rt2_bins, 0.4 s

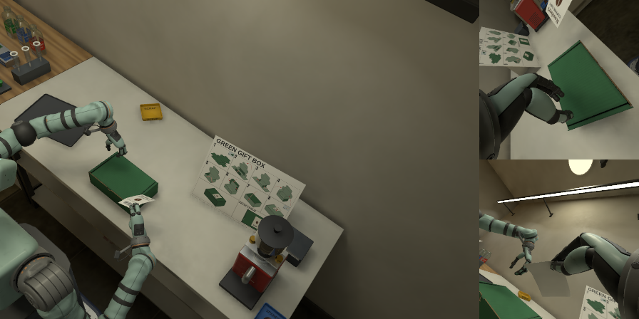R 405 -172 1079, 51 79 -32, 33 16 93, 0, tips 11 35 104, 15 42 105, 4 45 105. L 564 92 1025, -6 23 -97, -25 94 24, 31, tips 13 -18 105, 18 -61 105, 4 -61 106. Base. Camera -90 -716 2316, 59 24 -77, 58 -79 19

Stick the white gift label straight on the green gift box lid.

0 182 188 110 145 147 123 255 128 128 128 128 128 128 128 128 128 128 128 128 128 128 128 157 128 128 128 128 128 128 128 128 128 128 128 128
